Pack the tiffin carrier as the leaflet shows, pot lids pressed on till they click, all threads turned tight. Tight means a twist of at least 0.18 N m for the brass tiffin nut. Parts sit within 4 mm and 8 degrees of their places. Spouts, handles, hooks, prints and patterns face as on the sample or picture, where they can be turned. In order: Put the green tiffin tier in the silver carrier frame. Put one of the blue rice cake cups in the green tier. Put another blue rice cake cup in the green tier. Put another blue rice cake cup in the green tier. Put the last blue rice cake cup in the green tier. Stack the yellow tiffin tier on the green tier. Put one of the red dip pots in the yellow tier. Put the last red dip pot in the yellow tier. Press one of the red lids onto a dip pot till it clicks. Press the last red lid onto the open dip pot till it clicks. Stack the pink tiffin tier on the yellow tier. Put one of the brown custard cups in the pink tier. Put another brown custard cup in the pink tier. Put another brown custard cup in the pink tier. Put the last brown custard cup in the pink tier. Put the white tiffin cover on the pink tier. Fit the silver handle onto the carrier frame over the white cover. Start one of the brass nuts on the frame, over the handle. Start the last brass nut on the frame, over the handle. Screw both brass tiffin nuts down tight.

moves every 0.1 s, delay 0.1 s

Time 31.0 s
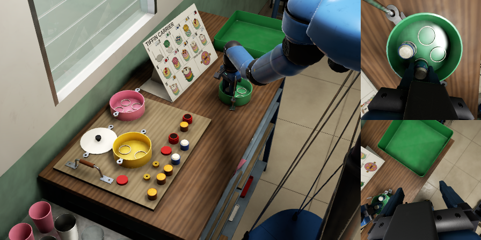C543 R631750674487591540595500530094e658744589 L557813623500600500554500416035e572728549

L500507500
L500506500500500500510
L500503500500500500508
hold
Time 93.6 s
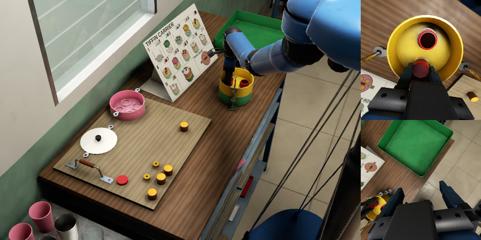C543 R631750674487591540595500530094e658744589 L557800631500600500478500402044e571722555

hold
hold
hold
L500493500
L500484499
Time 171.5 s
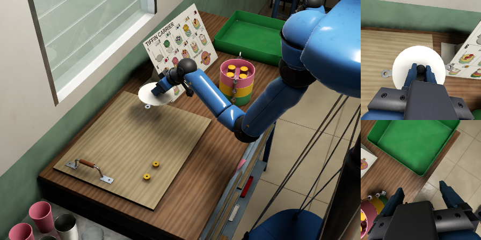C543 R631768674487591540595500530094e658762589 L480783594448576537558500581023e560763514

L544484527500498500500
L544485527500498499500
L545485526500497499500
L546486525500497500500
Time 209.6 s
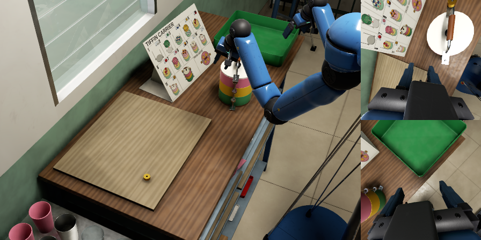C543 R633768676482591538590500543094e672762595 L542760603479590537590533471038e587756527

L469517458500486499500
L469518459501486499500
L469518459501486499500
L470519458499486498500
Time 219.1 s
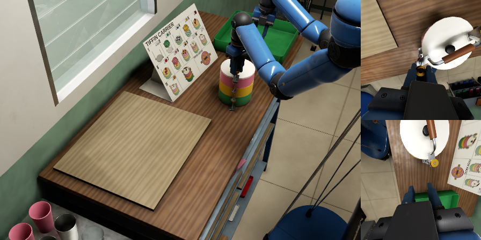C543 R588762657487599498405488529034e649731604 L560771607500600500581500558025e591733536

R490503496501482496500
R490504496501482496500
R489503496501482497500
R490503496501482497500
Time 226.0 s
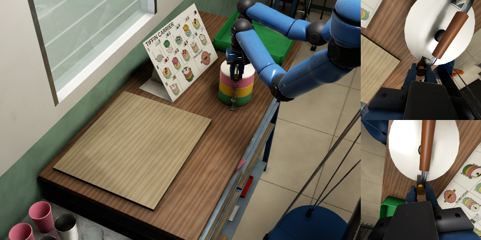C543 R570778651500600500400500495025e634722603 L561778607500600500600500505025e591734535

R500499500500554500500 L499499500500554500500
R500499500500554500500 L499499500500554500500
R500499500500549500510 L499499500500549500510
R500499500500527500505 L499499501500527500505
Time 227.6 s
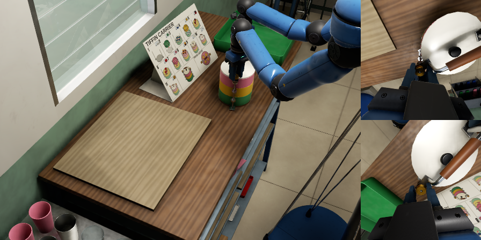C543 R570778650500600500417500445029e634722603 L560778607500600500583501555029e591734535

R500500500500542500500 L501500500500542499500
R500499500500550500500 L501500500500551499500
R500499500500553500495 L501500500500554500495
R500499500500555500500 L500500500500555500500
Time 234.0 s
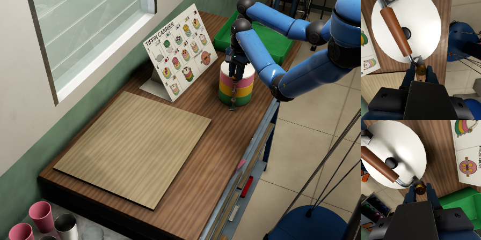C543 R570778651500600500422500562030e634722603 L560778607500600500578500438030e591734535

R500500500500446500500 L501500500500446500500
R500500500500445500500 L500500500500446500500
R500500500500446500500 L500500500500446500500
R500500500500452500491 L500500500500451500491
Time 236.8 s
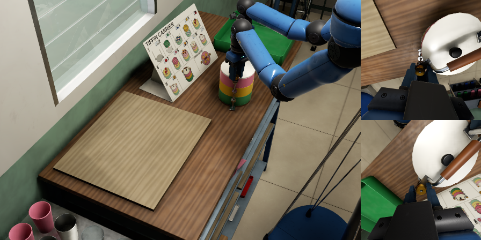C543 R570778651500600500419500442030e634722603 L561778607500600499581501559030e591734535

hold
R500500500500501500491 L500500500500501500491
R500500500500503500500 L500500500500503500500
R500500500500508500500 L500500500500508500500
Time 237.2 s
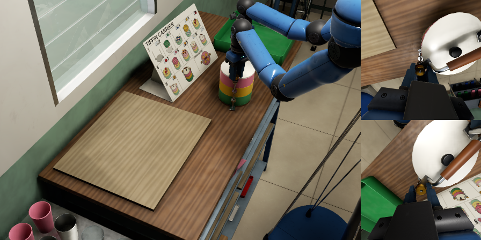C543 R570778651500600500418500442030e634722603 L561778607500600499582501557030e591734535

R500499500500525500500 L500500499500525500500
R500499500500542500500 L500500499500542500500
R500499500500550500500 L500500500500550499500
R500499500501553500495 L500500500500553499500
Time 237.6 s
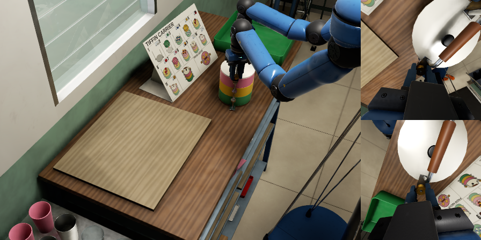C543 R570778651500600499401500485025e634722603 L561778607500600500599500515025e592734535

R500499500501555500500 L500500500500554500495
R500499500500555500500 L500500500500554500500
R500499500500553500500 L499500500500554500500
R500499500500548500510 L499500500500549500510
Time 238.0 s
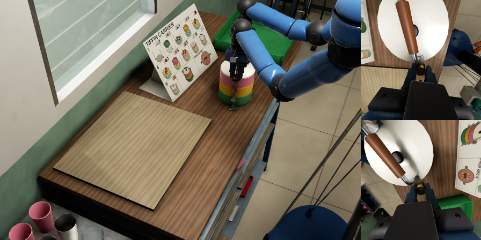C543 R570778651500600500422500563024e634722603 L561778607500600500578500437025e591734535

R500499500500527500505 L499500500500527500505
R499499500500502500500 L499499500500502500500
R499499500500477500500 L499499500500476500500
R500500499500458500500 L499500500500457500500
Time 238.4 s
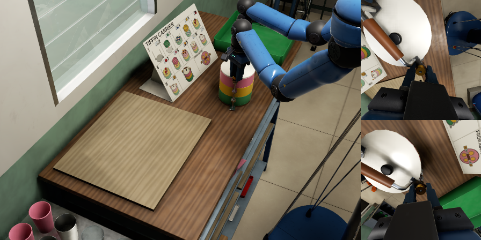C543 R570778651500600500441500581029e634722603 L561778607500600500559500419034e592734535

R501500499500449500500 L500500500500449500500
R501500500500447500500 L500500500500447500500
R500500500500446500500 L501500500500446500500
R500500500500446500500 L501500500500446500500
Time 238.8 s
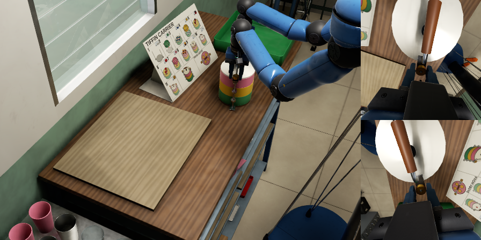C543 R570778650500600500401500516029e634722603 L560778607500600500599500484030e591734535

R500500500500446500500 L500500500500447500500
R500500500500451500491 L500500500500452500491
R500500500500473500500 L500499500500473500500
R500500500500499500500 L500499500500498500500
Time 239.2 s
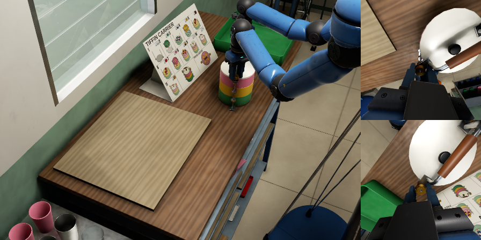C543 R570778651500600500416500445029e634722603 L561778607500600500584500554030e591734535

R500500500500524500500 L500500500500523500500
R500500500500542500500 L500500500500542500500
R500500500500550500500 L501500500500551500500
R500500500500553500495 L500500500500553500500
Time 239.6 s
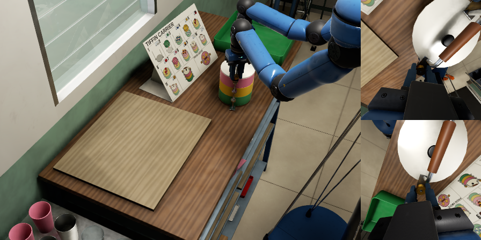C543 R570778651500600500401500485025e634722603 L561778607500600500599500515025e591734535

R500499500500555500500 L500500500500554500495
R500499500500555500500 L500500500500554500500
R500499500500553500500 L500500500500554500500
R500499500500548500510 L499500500500549500510
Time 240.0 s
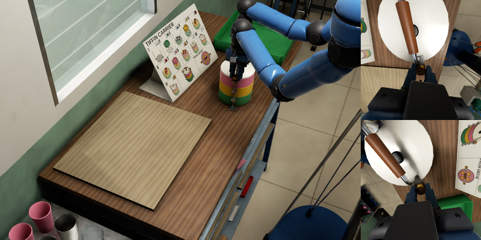C543 R570778650500600500422500563024e634722603 L561778607500600500578500437025e592734535

R499499500500527500505 L499500500500527500505
R499499500500502500500 L499500500500501500500
R499499500500477500500 L499500500500476500500
R500500500500458500500 L499500500500458500500
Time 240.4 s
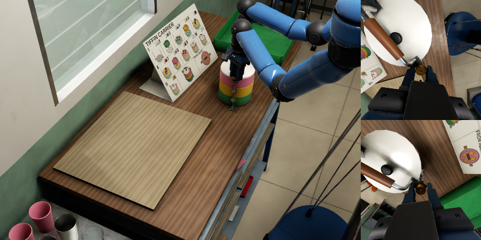C543 R570778651500600500441500581034e634722603 L561778607500600500559500420030e592734534

R501501500500449500500 L500500500500450500500
R501500500500446500500 L501500500500447500500
R501500499500446500500 L501500500500446500500
R500500499500446500500 L500499500500446500500
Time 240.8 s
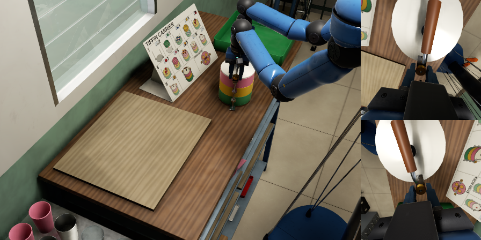C543 R570778651500600500401500516029e634722603 L561778607500600500599500484030e591734535

R500500500500446500500 L500499500500446500500
R500500500500452500491 L500500500500451500491
R500500500500473500500 L500500500500473500500
R500500500500498500500 L500500500500499500500
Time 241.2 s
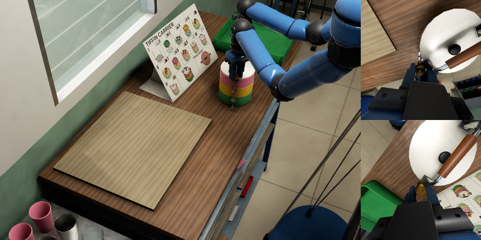C543 R570778650500600500414500449029e634722603 L561778607500600500586500551030e591734535

R500499500500524500500 L501500500500524500500
R500499500500542500500 L501500500500542500500
R500499500500550500500 L500500500500551500495
R500499500500553500500 L500500500500553500500
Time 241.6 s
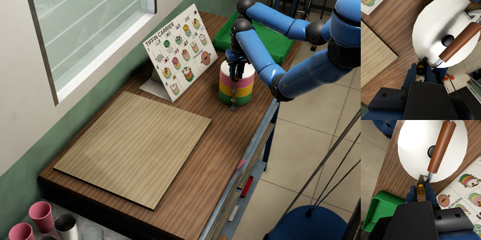C543 R570778650500600499401500485025e634722603 L561778607500600500599501515025e591734535

R500499500500555500495 L500500500500554500500
R500499500501555500500 L500500500500554500500
R500499500500553500500 L499500500500553500500
R500499500500548500510 L499500500500549500510
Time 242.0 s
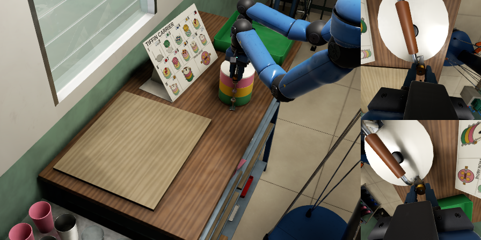C543 R570778650500600500422500563024e634722603 L561778607499600500578500437025e592734535

R500499500500527500505 L499500500500527500505
R500499500500502500500 L499500500500502500500
R500499500500477500500 L499500500500477500500
R500499500500458500500 L500499500500458500500
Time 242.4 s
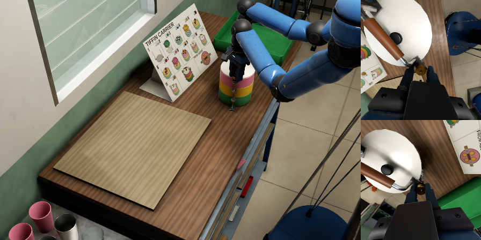C543 R570778650500600500441500581029e634722603 L561778607499600500559500419035e592734534

R500500500500449500500 L500499500500449500500
R500500500500447500500 L501500500500447500500
R500500500500446500500 L500500500500445500500
R500500499500446500500 L500500500500445500500
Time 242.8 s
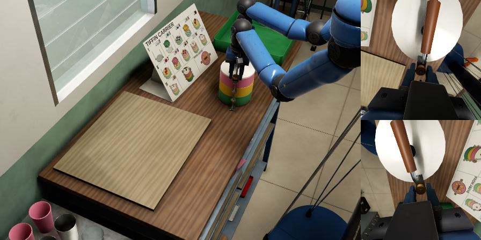C543 R570778651500600500401500516029e634722603 L561778607499600500599501484030e592734535

R500500499500446500500 L500500500500447500500
R500500500500451500500 L500500500500451499500
R500500500500470500500 L500500500500470500500
L500500499500490500500
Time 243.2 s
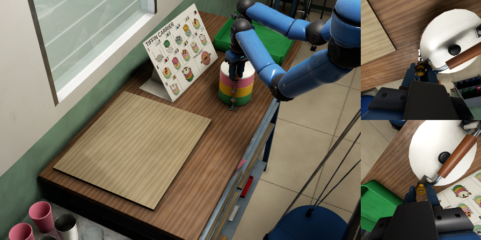C543 R570778650500600500417500445029e634722603 L560778607500600499583500556030e591734535

hold
R501500500500500500500
hold
hold
R500500500500503500491 L500500500500503500491
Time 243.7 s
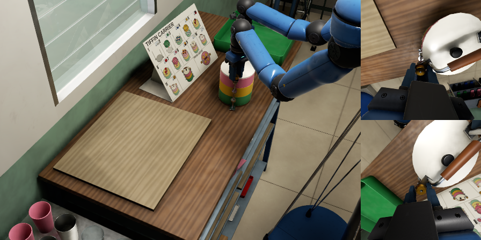C543 R570778650500600500419500441029e634722603 L560778607500600499581500559030e591734535

R500500500500509500500 L500500500500509500500
R500499500500525500500 L501499500500525500500
R500499500500542500500 L501499500500542500500
R500500500500550500500 L500500500500550500500
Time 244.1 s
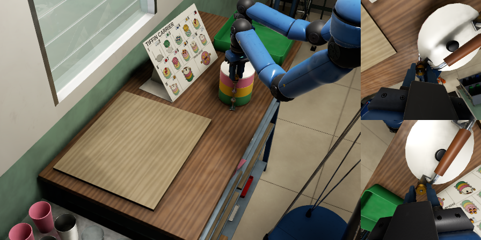C543 R570778650500600500406500466025e634722603 L561778607500600499594500534025e591734535

R500500500500553500500 L500500500500553500500
R500500500500554500500 L500500500500555500500
R500500500500554500495 L500500500500555500495
R500500500500554500500 L499500500500553500500
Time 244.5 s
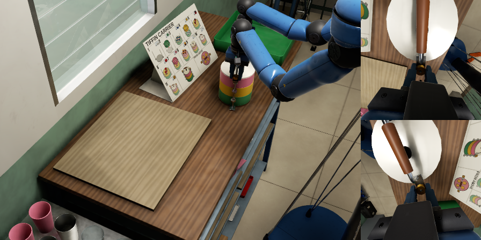C543 R570778650500600500411500545025e634722603 L561778607500600500589500454025e592734535

R500500500500549500510 L499500500500548500510
R500500500500527500505 L499500501500527500505
R500500500500502500500 L499500501500502500500
R499500500500477500500 L499500501500477500500
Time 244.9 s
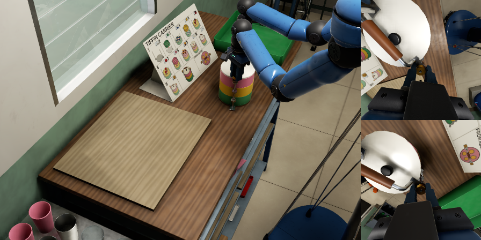C543 R570778650500600500447500585033e634722603 L561778607500600500553500415025e592734535

R499500500500458500500 L499500501500458500500
R500500500500449500500 L499500500500448500500
R500500500500446500500 L500500500500446500500
R500499500500446500500 L501499499500446500500
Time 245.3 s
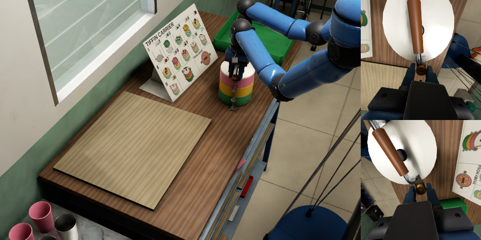C543 R570778651500600499407500536030e634722603 L560778607500600500593500464030e591734535

R500499500501446500500 L501499499500446500500
R501500500500446500500 L500500500500446500500
R500500500500451500491 L500500500500451500491
R500500500500473501500 L500500500500473500500
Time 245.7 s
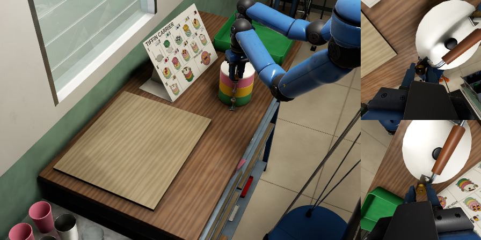C543 R570778651501600500410500456030e634722603 L561778607500600500590500544030e591734535

R500500500500499500500 L500500500500499500500
R500500500500524500500 L500500500500524500500
R500500499500542500500 L500500500500542500500
R500500499500550500495 L500500500500550500500
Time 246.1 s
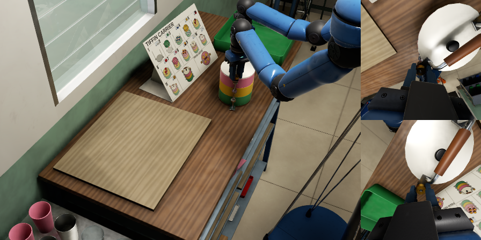C543 R570778651500600500406500466025e634722603 L561778607500600499594500534025e591734535

R500500499500553500500 L500500500500553500495
R500500499500554500500 L500500500500554500500
R500500499500554500500 L500500500500554500500
R500500500500554500500 L499500500500554500500
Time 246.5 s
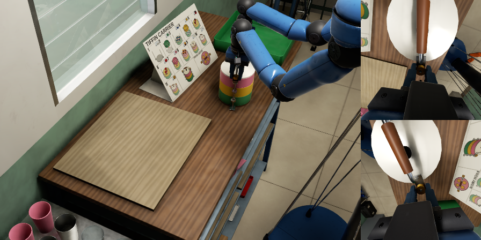C543 R570778651500600500411500545025e634722603 L561778607500600500589500455025e592734535

R500500500500549500510 L499500500500549500510
R499500500500527500505 L499500500500527500505
R499500500500502500500 L499500500500502500500
R499500500500477500500 L499500500500476500500
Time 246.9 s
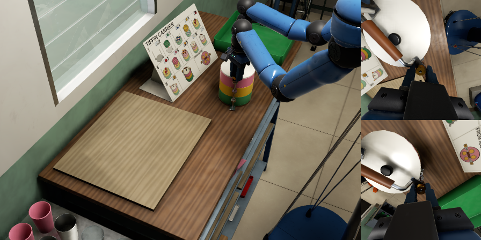C543 R571778651500600500447500585025e634722603 L561778607499600500553500415035e592734534

R499500500500458500500 L499500500500458500500
R500500500500449500500 L500499500500450500500
R501499500500446500500 L501499500500447500500
R501499500500446500500 L501500500500446500500
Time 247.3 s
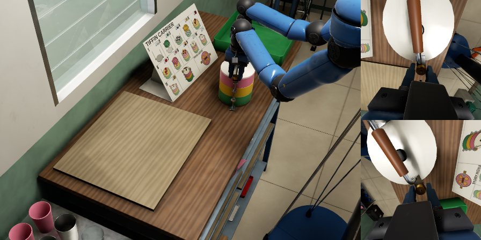C543 R570778651500600500407500536030e634722603 L560778607500600500593500464030e591734535

R500500500500446500500 L500500500500446500500
R500500500500446500500 L500500500500446500500
R500500500500451500491 L500500500500451500491
R500500500500473500500 L500500500500473500500
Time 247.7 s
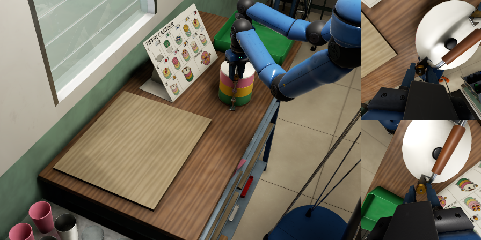C543 R570778651500600500410500456030e634722603 L561778607500600499590501543030e591734535

R500500500500499500500 L500500500500499500500
R500500499500524500500 L501500500500524500500
R500500500500542500500 L501500500500542500500
R500500500500550500500 L500500500500550500495
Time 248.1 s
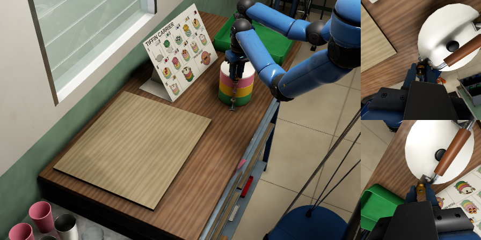C543 R570778651500600500406500466025e634722603 L561778607500600499594501533025e591734535

R500500500500553500500 L500500500500553500500
R500500500500554500495 L500500500500554500500
R500500500500554500500 L500500500500554499500
R500500500500554501500 L499500500500554500500
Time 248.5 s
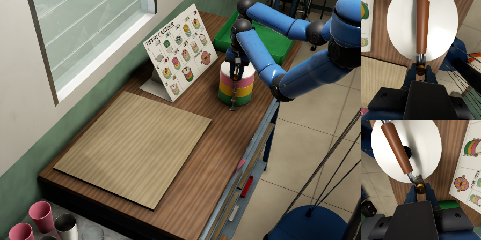C543 R570778651500600500411500545025e634722603 L561778607499600500589500454025e592734535

R500500500500549501510 L499500500500549500510
R500500500500527500505 L499499500500527500505
R499500500500501500500 L498499500500501500500
R499500500500477500500 L498499500500476500500
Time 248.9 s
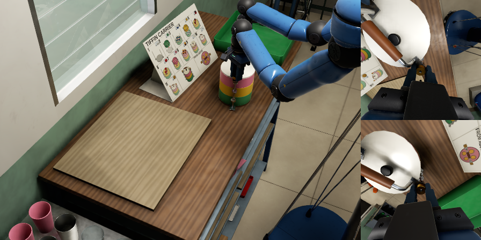C543 R570778650500600500448500585025e634722603 L561778607500600500552500415025e592734535

R500500500500458500500 L500500500500458500500
R500499500500449500500 L501500500500449500500
R501499500500447500500 L501500500500447500500
R501500500500446500500 L500500500500446500500
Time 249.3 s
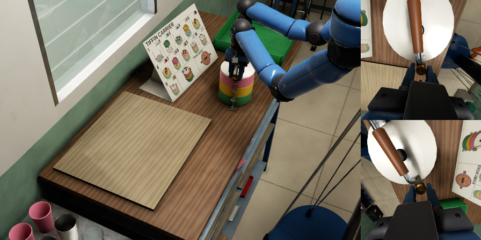C543 R570778651500600500407500536030e634722603 L561778607500600500593500464030e591734535

R500500499500446500500 L500500500500446500500
R499500500500447500500 L500500500500447500500
R500500500500451500500 L500500500500451500500
R500500500500470500500 L500500500500470500500
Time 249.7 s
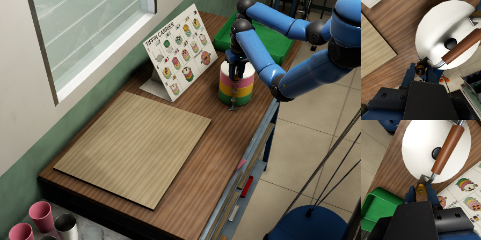C543 R570778651500600499410500457030e634722603 L561778607500600500590500543030e591734535

R500500500500490500500 L500500500500490500500
hold
L500499500500500500500
R500499500500500500491 L500499500500500500491
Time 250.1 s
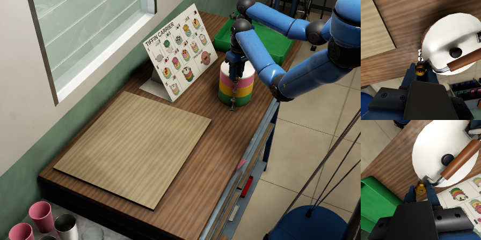C543 R570778651500600499419500442030e634722603 L561778607500600500581500558030e591734535

R500499500500503500500 L500500499500503500500
R500500500501509500500 L500500499500509500500
R500500500501525500500 L500500500500525500500
R500500499500542500500 L500500500500542500500
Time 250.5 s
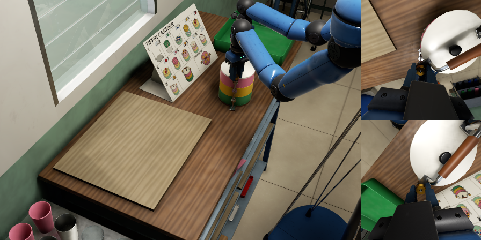C543 R570778651500600500413500451025e634722603 L561778607500600500587500549025e591734535

R500500499500550500500 L500500500500551500500
R500500499500553500495 L500500500500553500495
R500500499500554500500 L500500500500554500500
R500500499500554500500 L500500500500554500500
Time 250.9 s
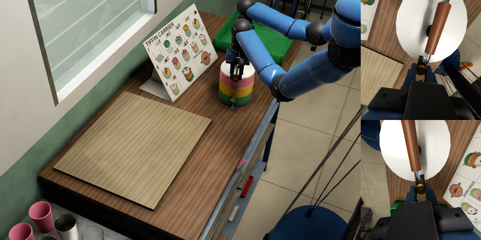C543 R570778651500600500404500526025e634722603 L561778607500600500597500474025e591734535

R500500499500554501500 L499500500500553500500
R499500500500549501510 L499500500500549500510
R499500500500527500505 L499500501500527500505
R499500500500502500500 L499500501500502500500
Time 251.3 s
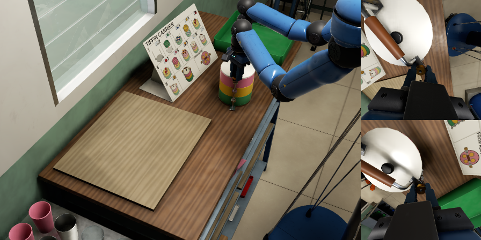C543 R571778651500600500443500582025e634722603 L561778607500600500558500418025e592734534

R499500500499476500500 L499500501500477500500
R499500500499458500500 L499500501500458500500
R499500500500449500500 L500500500500449500500
R499500500500446500500 L500500499500446500500
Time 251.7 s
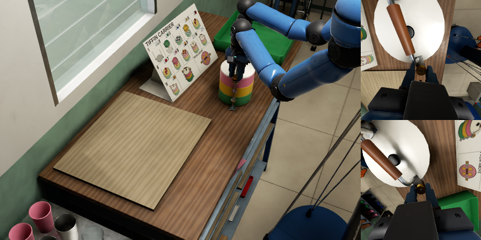C543 R570778651500600500422500563025e634722603 L561778607500600500578500437030e591734535

R500500499500445500500 L500500499500446500500
R500499500500446501500 L500500500500446500500
R500500500500447500500 L500499500500446500500
R501500500500451500491 L500499500500451500491
